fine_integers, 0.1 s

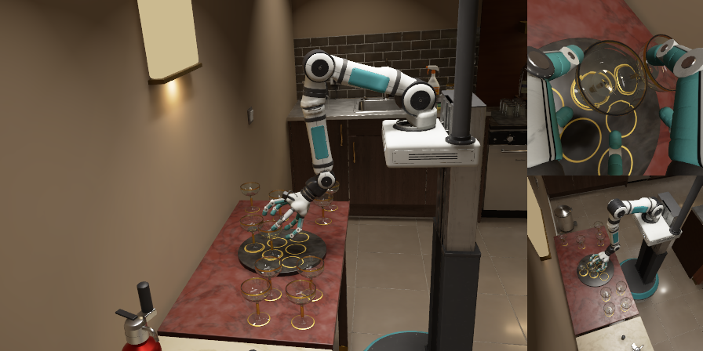R 558 100 145, 72 14 -67, -2 -97 -23, 113, tips 0 -64 147, 61 -20 147, 39 54 147, -37 52 147, -60 -20 147. Camera 247 1717 954, 20 -92 -35, -98 -18 -8
55792,10035,14504,-26996,1660,-11548,11328,0,-6420,14704,6052,-1955,14688,3873,5364,14679,-3718,5155,14685,-6032,-1954,14676

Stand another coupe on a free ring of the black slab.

54724,5571,16590,-27306,2493,-11424,11236,0,-6373,14705,6089,-1976,14687,3785,5226,14682,-3702,5133,14676,-6051,-1976,14663
